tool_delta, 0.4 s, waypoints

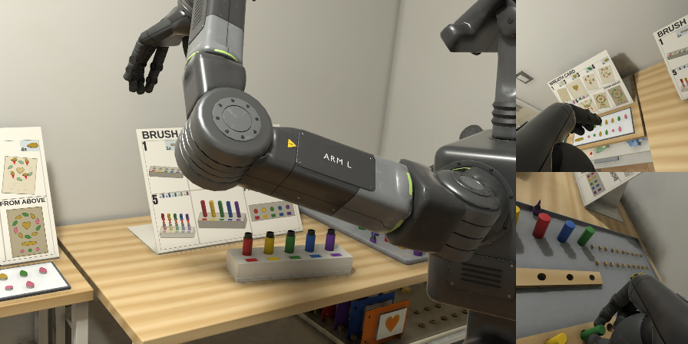R 526 476 1629, 0 100 0, -99 0 11, 1, tips 15 34 124, 16 56 125, 7 43 72, -10 40 64, -21 39 57. L -132 125 977, 0 100 0, 81 0 -58, 96, tips 15 12 123, 21 -106 124, 4 -106 125, -13 -107 122, -28 -104 102. Base. Camera 543, 2 25 97, 100 -8 0

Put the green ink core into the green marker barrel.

R520519463500500500499t502513495i502488495m500500496r500500495l501501497 L500500500500500500500 B500500500
